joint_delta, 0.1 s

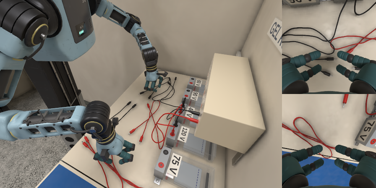R joints -38 26 15 131 29 -86 10, 280 -342 86, 14 0 -99, 99 -5 14, 25, tips 19 -20 109, 19 20 109, -19 20 109, -19 -20 109. L joints 53 37 -90 104 47 -68 136, 417 91 70, 18 -9 -98, -46 -89 0, 33, tips 19 24 110, 19 -25 109, -19 -25 109, -19 25 109. Torso joints 884. Base. Camera 386 -580 580, -6 78 -63, 100 7 -2

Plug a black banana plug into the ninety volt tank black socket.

R502491501502491494519501t500499500i500500500m500500500r500500500 L489522508521494506533489t500495497i500508496m500508496r500492496 B500500500
